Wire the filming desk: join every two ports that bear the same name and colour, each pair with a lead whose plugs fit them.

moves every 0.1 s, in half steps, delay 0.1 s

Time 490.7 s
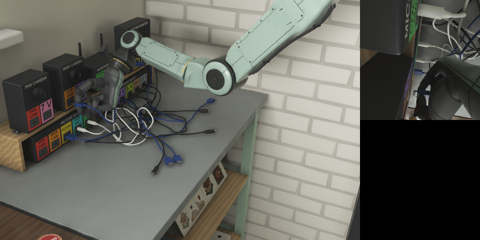C527 R428646551422513439519598496000t518543629i525566633m508554576r486552567e536610529

R493502504
R495500504
R495498504
hold
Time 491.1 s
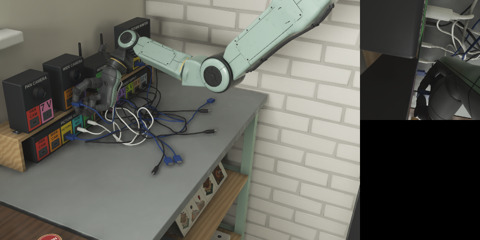C527 R426646552422513439519598496000t518543629i525566633m508554576r486552567e534608530

R494500502
R495500504
R495502504
hold
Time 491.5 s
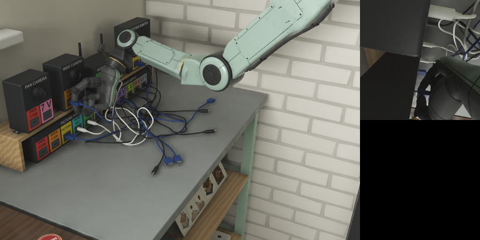C527 R425646552422513439519598496000t518543629i525566633m508554576r486552567e534607531

hold
hold
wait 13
R495502504
hold
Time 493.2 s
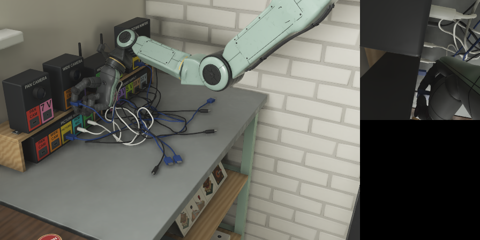C527 R425646552422513439519598496000t518543629i525566633m508554576r486552567e534607531

R496502506
hold
hold
hold
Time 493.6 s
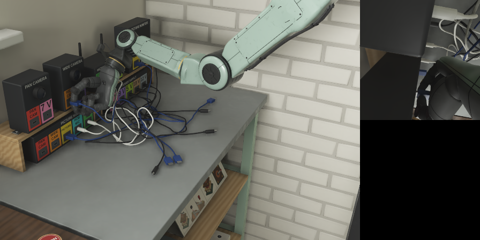C527 R425646552422513439519598496000t517543629i524566633m508554576r486552567e533607531

hold
R498500501t509530480
R500500500t508522488i505479483m500500502r500499502
R500500500500500500500t506503496i501499494m500500507r500497507
Rt504488499i498516497r500499509
R500502500t504483501i497520498m500498510r500500509
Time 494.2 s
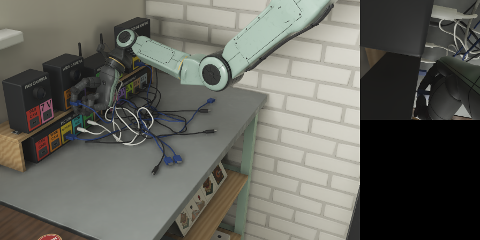C527 R425645552422513439519598497000t518543629i525567632m508553579r486550570e534607531

R503502501t502481503i497521500m499499509r500499508
R506500498501502504500t501491500i499508500m499500506r500499504
R508498497502502506500t501496499i500501500
R507496496507502502500
